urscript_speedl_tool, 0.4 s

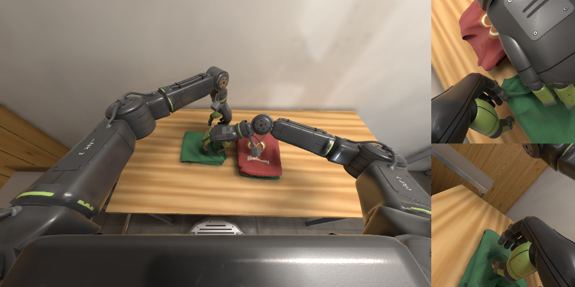R -14 497 319, -36 93 1, -93 -36 7, 29, tips 15 25 124, 21 68 125, 4 69 126, -12 69 122, -27 71 109. L -5 497 446, -50 86 4, -86 -50 6, 29, tips 15 -25 124, 21 -69 125, 4 -69 126, -13 -69 121, -27 -70 109. Base. Head 0 55. Camera 599, 0 82 57, 100 0 0

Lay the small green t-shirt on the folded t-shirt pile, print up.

speedl(in_tool([0.001, 0.039, -0.001, 0.19, 0.00, 0.01]), a=5) # right
rq_move(179) # right
set_thumb([0.000, 0.000, 0.000]) # right
set_index([0.000, 0.000, 0.000]) # right
set_middle([0.000, 0.000, 0.000]) # right
set_ring([0.000, 0.000, 0.000]) # right
set_little([0.000, 0.000, 0.000]) # right
speedl(in_tool([0.004, 0.041, 0.002, 0.23, 0.01, -0.02]), a=5) # left
rq_move(177) # left
set_thumb([0.000, 0.000, 0.000]) # left
set_index([0.000, 0.000, 0.000]) # left
set_middle([0.000, 0.000, 0.000]) # left
set_ring([0.000, 0.000, 0.000]) # left
set_little([0.000, 0.000, 0.000]) # left
set_base([0.000, 0.000, 0.000])
set_head([0.00, 0.00])
